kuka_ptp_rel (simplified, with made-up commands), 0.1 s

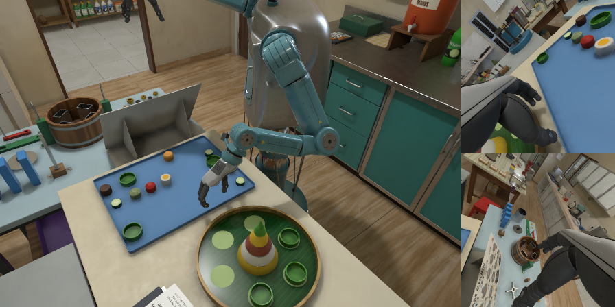R joints 114 0 -62 75 63 -110 66, 504 35 479, 0 0 -100, 100 0 0, 96, tips 15 -12 123, 21 106 124, 4 106 125. L joints -28 20 38 135 19 -78 28, 275 481 66, 1 1 -100, -77 -64 -1, 64, tips 15 -7 125, 21 -86 125, 4 -87 125. Torso joints 326. Base. Camera 240 1146 813, -2 -76 -65, -100 3 0

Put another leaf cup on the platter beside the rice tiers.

L: PTP_REL {A1 3.62, A2 1.86, A3 -3.57, A4 -1.77, A5 -0.51, A6 -0.81, A7 -0.25}
L: GRIP(64.7)
